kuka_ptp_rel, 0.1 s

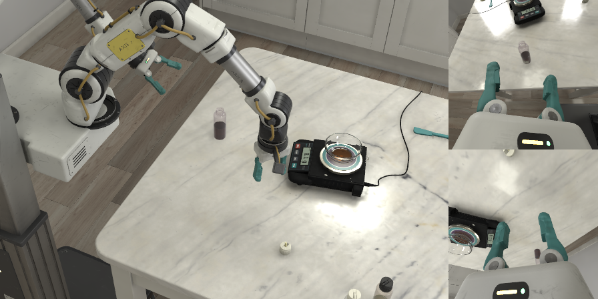R joints 75 39 -3 99 4 43 -127, 153 -601 179, 0 1 -100, -72 69 0, 48. L joints -3 55 38 113 120 25 -30, 369 -213 180, 11 -86 -49, -90 12 -42, 72. Torso joints 802. Camera -861 -933 1265, 66 29 -69, 42 -91 1

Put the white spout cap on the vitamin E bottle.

R: PTP_REL {A1 2.74, A2 4.46, A3 0.98, A4 -4.84, A5 -0.96, A6 0.39, A7 -5.39}
L: PTP_REL {A1 0.10, A2 6.99, A3 0.42, A4 -4.00, A5 -2.06, A6 4.39, A7 2.69}
